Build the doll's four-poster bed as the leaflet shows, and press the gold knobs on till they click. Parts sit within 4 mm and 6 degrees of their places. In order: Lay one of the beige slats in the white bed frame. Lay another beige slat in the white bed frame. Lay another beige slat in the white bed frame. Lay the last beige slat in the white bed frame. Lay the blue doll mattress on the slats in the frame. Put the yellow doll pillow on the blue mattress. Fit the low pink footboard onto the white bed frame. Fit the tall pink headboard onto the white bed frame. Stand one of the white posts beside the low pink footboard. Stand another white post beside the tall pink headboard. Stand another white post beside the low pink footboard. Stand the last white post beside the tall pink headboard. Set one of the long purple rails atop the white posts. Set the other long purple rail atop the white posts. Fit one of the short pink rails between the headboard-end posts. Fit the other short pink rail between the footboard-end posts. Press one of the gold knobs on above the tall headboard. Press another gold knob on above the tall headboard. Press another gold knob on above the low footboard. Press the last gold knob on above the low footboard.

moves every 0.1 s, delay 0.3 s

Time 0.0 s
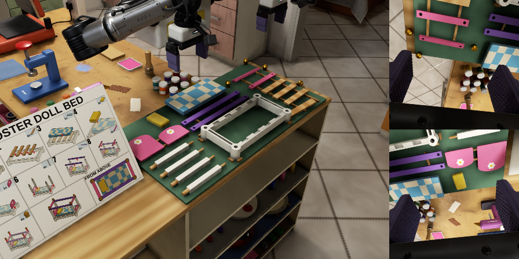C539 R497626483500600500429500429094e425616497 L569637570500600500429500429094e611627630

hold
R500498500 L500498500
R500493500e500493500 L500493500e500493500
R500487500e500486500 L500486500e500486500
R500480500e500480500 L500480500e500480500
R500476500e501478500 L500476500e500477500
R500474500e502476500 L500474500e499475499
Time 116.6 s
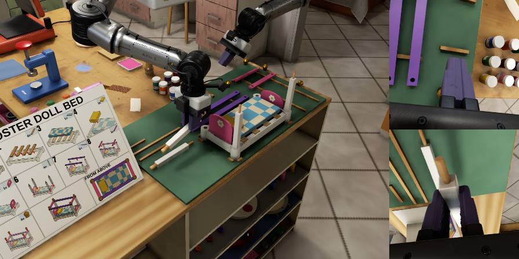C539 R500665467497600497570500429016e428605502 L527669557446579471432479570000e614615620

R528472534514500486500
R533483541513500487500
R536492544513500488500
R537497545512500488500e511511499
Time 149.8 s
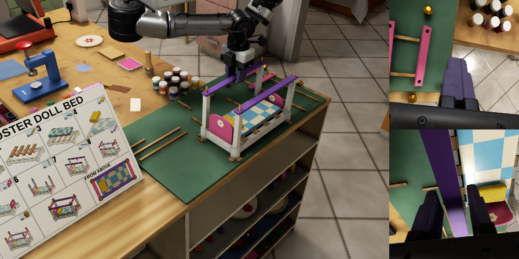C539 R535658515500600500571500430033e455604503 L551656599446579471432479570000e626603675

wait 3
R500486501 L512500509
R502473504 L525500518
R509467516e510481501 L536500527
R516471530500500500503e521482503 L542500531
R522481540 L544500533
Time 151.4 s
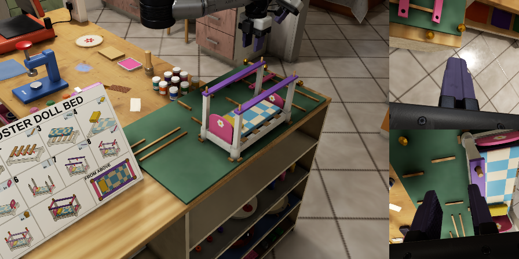C539 R552645545500600500571500429035e478597510 L588656626446579471432479570000e610599718

R524516543e537510528 L505500503
R520529537e531516526
R516540529500500500500
R510548518
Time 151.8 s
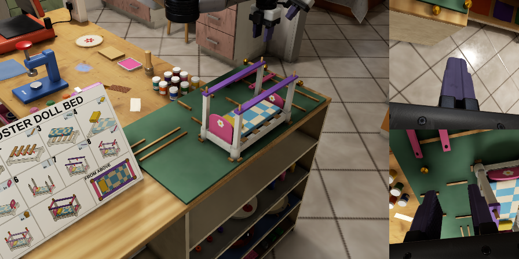C539 R563646565500600500571500429035e495597520 L600656634446579471432479570000e606598724

R505552509
R501554502
R499552500
R499543500e499522506
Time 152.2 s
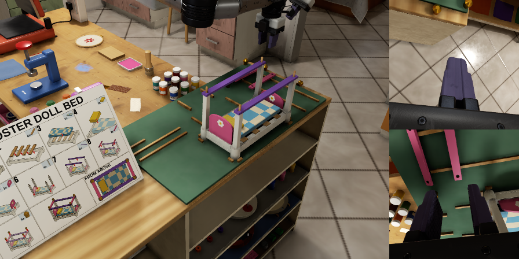C539 R570661578500600500571500429035e505606529 L600656635446579471432479570000e606598724

R500532500
R501517499
hold
hold
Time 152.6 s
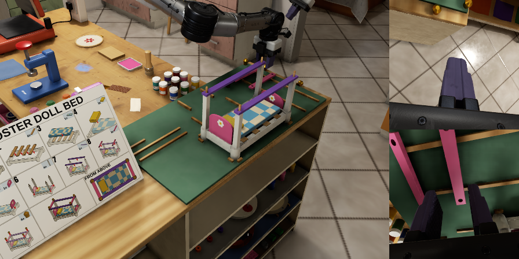C539 R570682579500600500571500429035e505618532 L600656634446579471432479570000e606598724

hold
hold
R500513500
R500525500500501500500
R499530501
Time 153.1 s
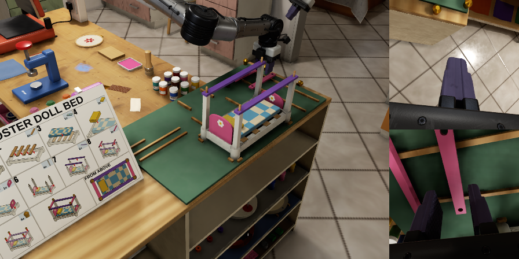C539 R570687579500600500571500430035e505621533 L600656634446579471432479570000e606598724

R500525500
R500518499
R500511500
R500506500
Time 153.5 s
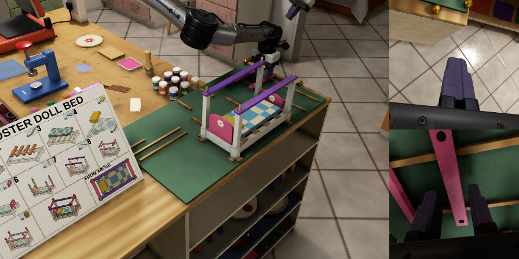C539 R570695579500600500570500429035e505625535 L600656634446579471432479570000e606598724

hold
hold
R500499500500500500465
hold
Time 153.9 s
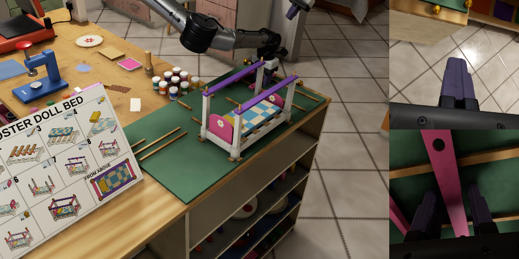C539 R570700579500600500570500429035e505629536 L600656634446579471432479570000e606598724

hold
hold
hold
hold
hold
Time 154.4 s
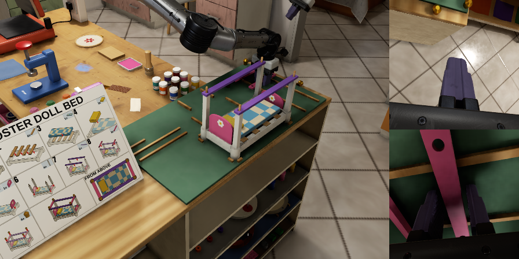C539 R570700579500600500570500429026e505629536 L600656634446579471432479570000e606598724

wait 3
R500486500500502500500
R500470500500505500500e501481492
R501455499500510500500e502473490
R500448499500513501500e501472490
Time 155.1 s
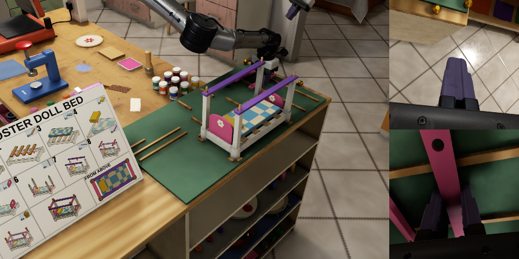C539 R570700579500600500570500429019e505629536 L600656634446579471432479570000e606598724

R500445501501514501500e500472490
R500444501500515500500
R500445499500515500500
R499445496500516500500
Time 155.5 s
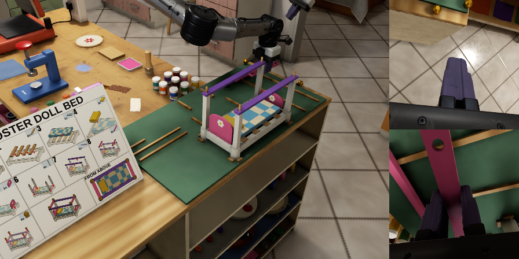C539 R570683578500600500561500421019e505619532 L600656634446579471432479570000e606598724

R495449489500517501500
R490453481500518501500e486472484
R485463470501519500500
R481473461500519500500
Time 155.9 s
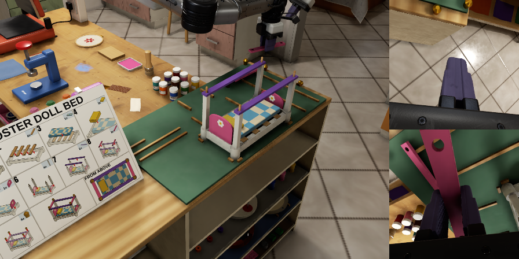C539 R570660578501600500542500409019e505608529 L600656634446579471432479570000e606598724

R478486454500517501500
R477493452500516501500
R476498450500515500500
R475500449500515500500e462498479
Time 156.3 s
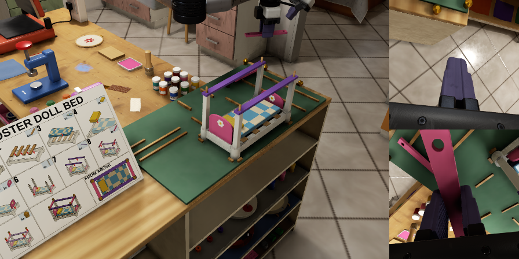C539 R564644566500600500516500401019e496598521 L600656634446579471432479570000e606598724

R475501449500515500500e461497481
R476500450500515500500
R476500450500515500500
R476500450500515500500
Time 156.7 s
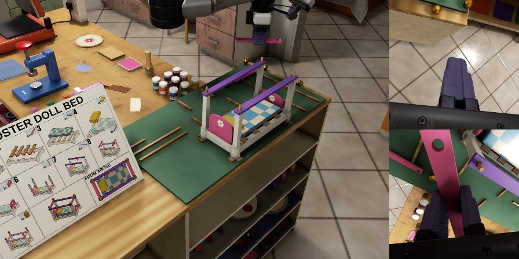C539 R554642546500600501493501400019e480598511 L600656634446579471432479570000e606598724

R476500450499514500500
R476500450499514501500
R476500449500515501500e471497494
R476500450500515500500e473496495
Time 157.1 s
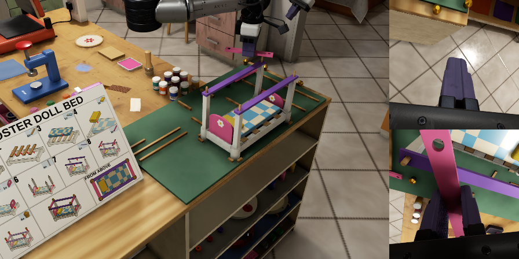C539 R544642525501600501472501404019e465598505 L600656634446579471432479570000e606598724

R475500450500515500500
R475500450500515500500
R476502451499515500500
R478506454499515500500
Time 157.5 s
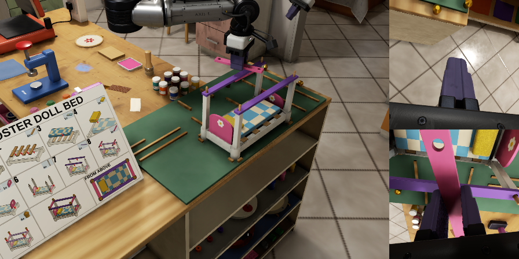C539 R534642503500600501452501412019e452597502 L600656634446579471432479570000e606598724

R486514470499511500500
R494521486500507500500
R499517497
R500506500500501500500
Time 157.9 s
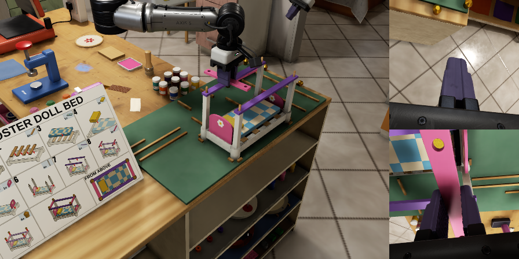C539 R524643483500600500434500425019e444598501 L600656634446579471432479570000e606598724

hold
hold
R500504501
R500508501
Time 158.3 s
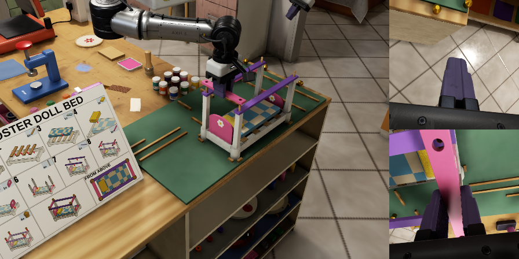C539 R523649480500600500429500429019e444601501 L600656635446579471432479570000e606598724

R500509500
R501507499499500500500
R501504500e501498500
hold
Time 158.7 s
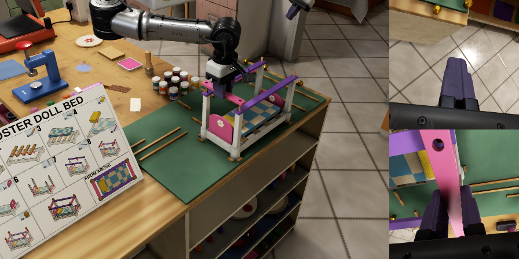C539 R522651480500600500429500429019e444602501 L600656634446579471432479570000e606598724

hold
hold
R499505500
R500509500
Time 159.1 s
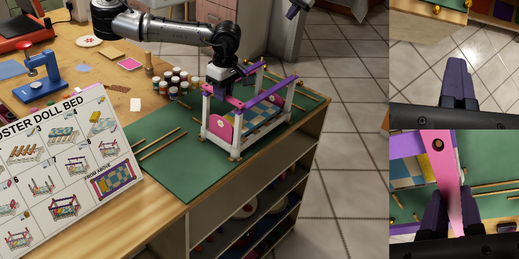C539 R523652480500600499429500429019e444602501 L600656634446579471432479570000e606597724

R500510500
R500507500500500500515
R500503500500500500513
R500501500
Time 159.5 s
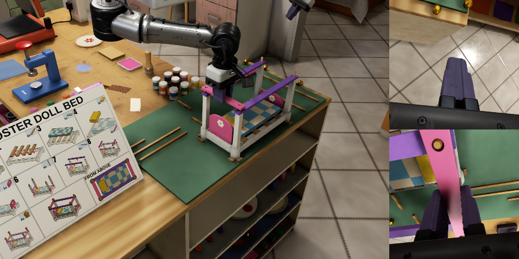C539 R522654480500600500429500429019e444603501 L600656634446579471432479570000e606598724

hold
hold
hold
hold
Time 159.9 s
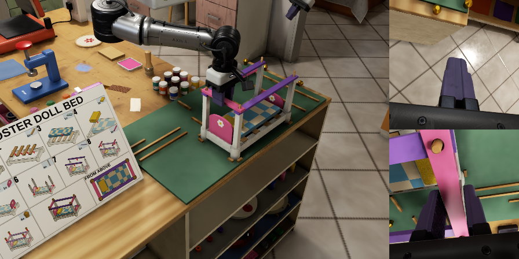C539 R523656480500600500429500429030e444604501 L600656634446579471432479570000e606598724

hold
R501486502
R502474507500498500500
R507477523500492500500
R512491541500486500504
R515500553500483500500e509497500
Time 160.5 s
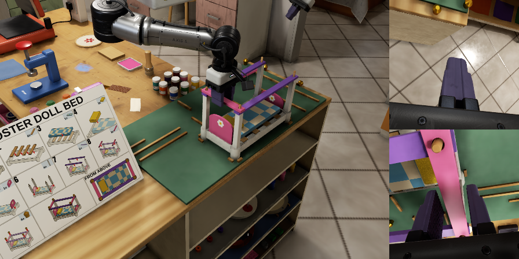C539 R523655480500600500429500429032e444603501 L600656634446579471432479570000e606598724

R516502555501483500500
R515501554501483500500
R515500553501484500500
R516502554500484500500
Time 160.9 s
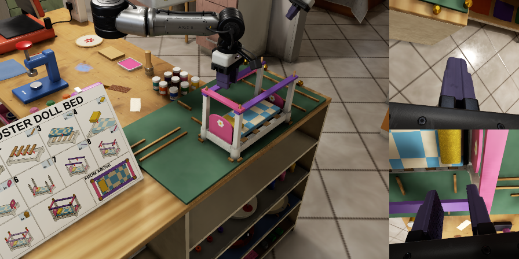C539 R527649495500600499442500418032e445600501 L600656634446579471432479570000e606598724

R516502554500483500500
R516502554500483500500
R515501553501483500500
R515501553501483500500e533498509
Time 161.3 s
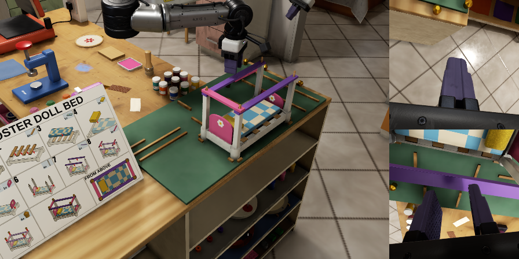C539 R533649517500600499463500407036e453601502 L600656634446579471432479570000e605599724

R515501554500483500500
R516502554500484500500
R516503554501484500500
R515501554501483500500
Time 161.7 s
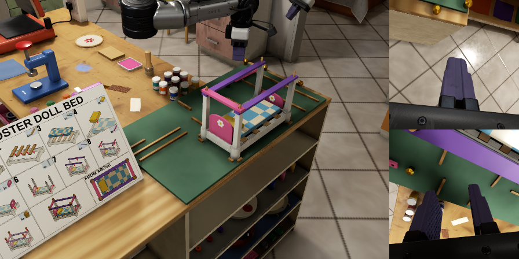C539 R540650540500600500487500401036e465602505 L600656634446579471432479570000e606599724

R515502553500483500500
R515505552500483500500
R515510550500482500500
R513518544500481500500
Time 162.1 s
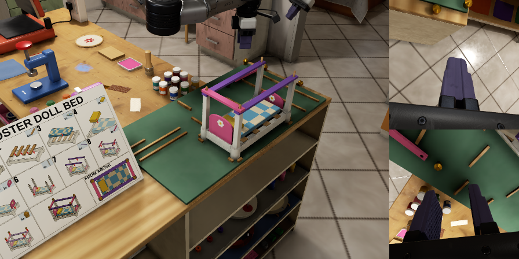C539 R546651562500600500511500401036e482603512 L600656634446579471432479570000e606598724

R510527537500481500500
R507537527501481500500
R505545519501481500500e511520514
R502551509500482500500e505522510
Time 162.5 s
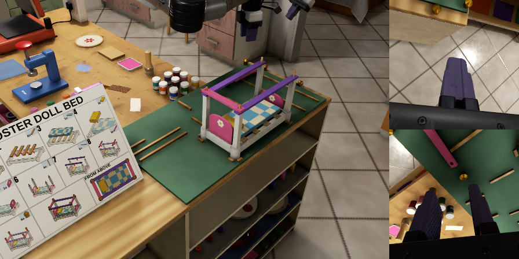C539 R552655583500600500537500407036e498606522 L600656634446579471432479570000e606598724

R501551504500483499500
R500544501500488499500
R500533500500493500500
R500517500500496500500
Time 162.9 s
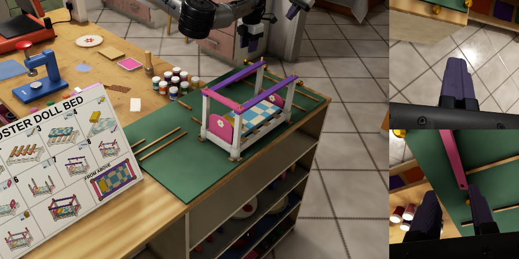C539 R554673592500600500561500421036e503615529 L600656634446579471432479570000e606598724

R500505500
hold
R500500499
R500502499
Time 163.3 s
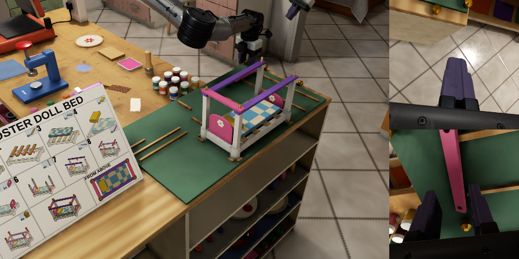C539 R555687592500600500571500429036e503622531 L600656634446579471432479570000e606598724

R500513500
R500524500500501500500
R500528501
R500525501
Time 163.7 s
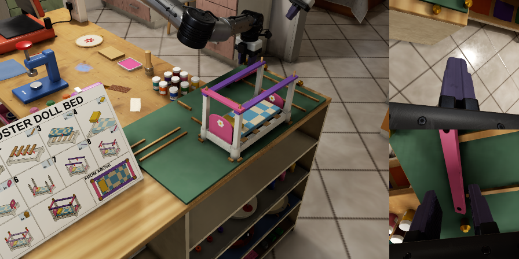C539 R555688592500600500571500429036e503623531 L600656634446579471432479570000e606598724

R500518500
R500512500
R498505501
R496502503
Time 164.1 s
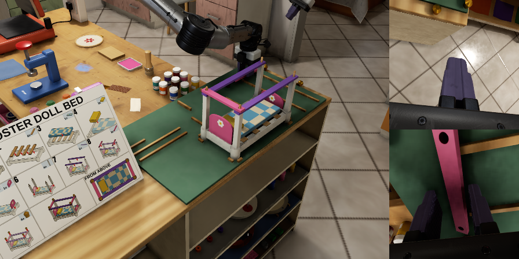C539 R554699592500600500570500429036e502629533 L600656634446579471432479570000e606598724

R495500505
R495500505
hold
hold
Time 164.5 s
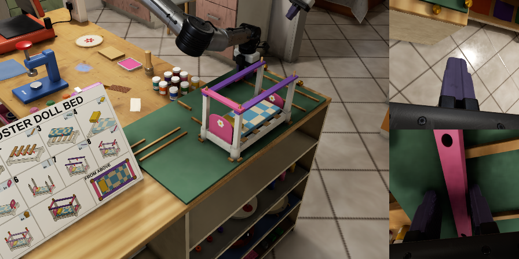C539 R554701593500600500570500429036e502631534 L600656634446579471432479570000e606598724

R502500498
R504500496
R504500496
R502500497
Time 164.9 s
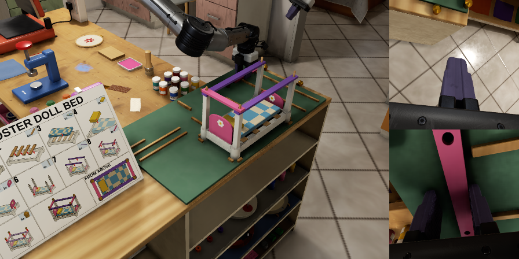C539 R553701594500600500570500429036e502631534 L600656634446579471432479570000e606598724

R501500499
hold
hold
hold
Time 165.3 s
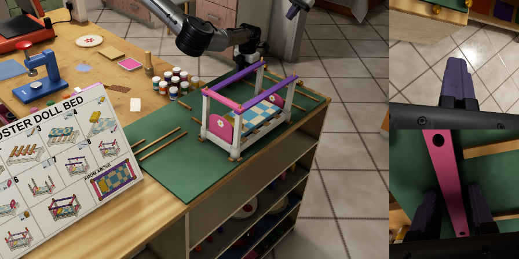C539 R554701592500600500570500429036e502631534 L600656634446579471432479570000e606598724

R500500500500500500464
hold
hold
hold
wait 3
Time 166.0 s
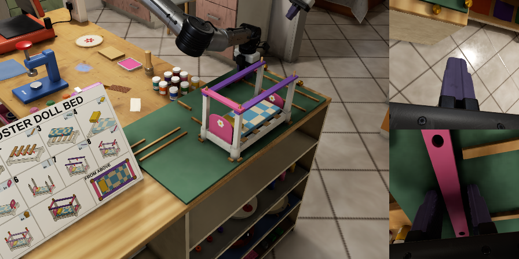C539 R554701593500600500570500429029e502631534 L600656634446579471432479570000e606598724

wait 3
R500487500500497500500
R500474500500494500500e504480494
R500462499500489500500
R501457500500484500500
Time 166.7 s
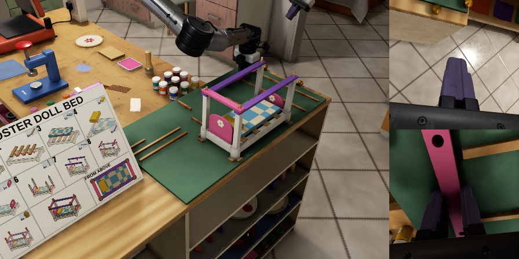C539 R554701593500600500570500429019e502631534 L600656634446579471432479570000e606598724

R500455500500481500500
R500456499500481501500
R501458495500482501500
R503462491500482500500
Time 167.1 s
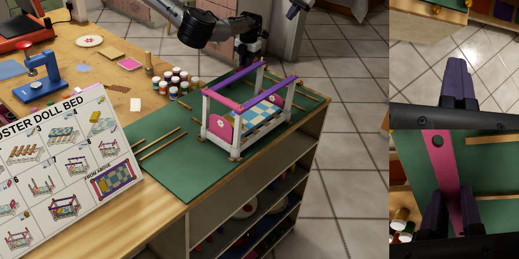C539 R554687592500600500580500440019e503621531 L600656634446579471432479570000e606598724

R504466487500481500500
R505469483500481500500
R506473477500482500500
R506477473500482500500
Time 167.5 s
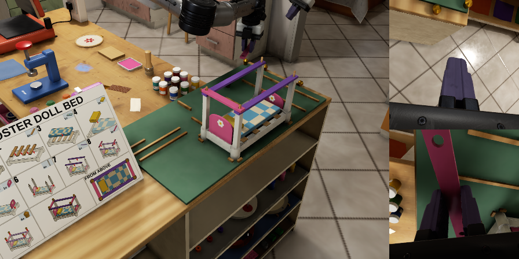C539 R554669591500600500593500464019e503609528 L600656634446579471432479570000e606598724

R508481468500482500500
R509484464500481500500e486485488
R510487460500481500500 Le499502500
R511489458499482500500
